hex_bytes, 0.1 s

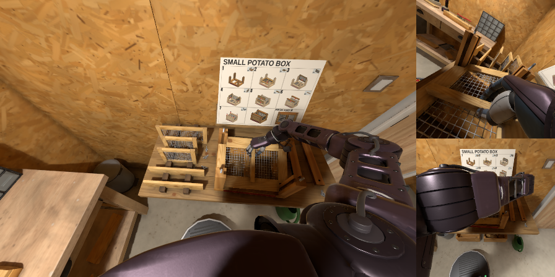R 226 615 337, -7 98 -19, -99 -5 11, 12, tips 12 29 104, 19 53 105, 5 54 105, -9 36 47, -18 35 42. Base. Head -11 54. Camera 752, 0 81 58, 100 0 0

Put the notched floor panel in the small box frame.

7E07FE85E81E7C1801FFF800800800800800800800800800800800800800800800800800800800800
